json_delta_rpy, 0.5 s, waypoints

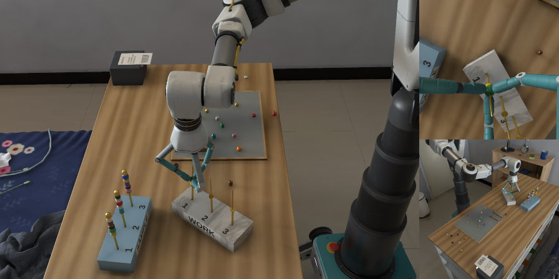R 551 58 889, 0 1 -100, -97 26 0, 10, tips 0 -11 167, 11 6 167, -10 5 167. Base. Camera 552 836 1729, -4 -75 -66, -100 9 -4

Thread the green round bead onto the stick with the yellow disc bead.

{"arm": {"position": {"x": -0.1, "y": 0.1, "z": 0.0}, "grip": 0.08, "thumb": {"thumb_x": 0.0, "thumb_y": -2.4, "thumb_z": 0.3}, "index": {"index_x": 2.5, "index_y": 1.1, "index_z": 0.5}, "middle": {"middle_x": -2.4, "middle_y": 1.2, "middle_z": 0.4}}}
